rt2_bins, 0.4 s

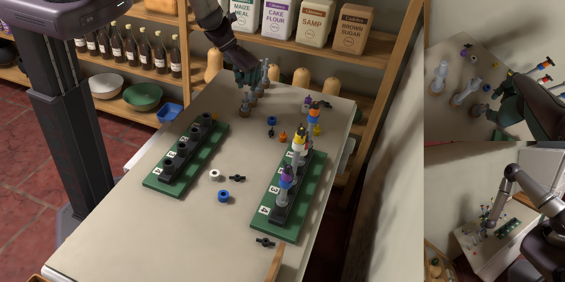R 500 211 122, 3 0 -100, 100 5 3, 11, tips 15 29 124, 15 66 125, 6 43 74, -10 40 66, -21 39 59. Base. Camera 870 -681 739, -36 66 -66, 88 48 0

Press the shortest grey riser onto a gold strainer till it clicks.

0 128 127 128 128 128 128 226 128 128 128 128 128 128 128 128 128 128 128 128 128 128 128 128 128 128
